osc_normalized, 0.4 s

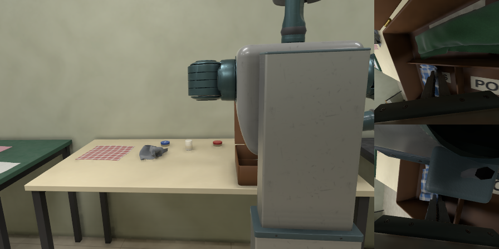R 400 -7 30, 7 62 -78, 3 -79 -62, 4. L 489 -6 30, -7 62 -78, -2 -79 -62, 10. Base. Camera -782 184 535, 97 13 -23, 13 -99 -4

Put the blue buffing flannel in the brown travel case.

[0.001, -0.024, 0.045, -0.001, 0.004, -0.002, 0.57, 0.000, -0.025, 0.046, 0.003, 0.002, 0.014, 0.57, 0.000, 0.000, 0.000]
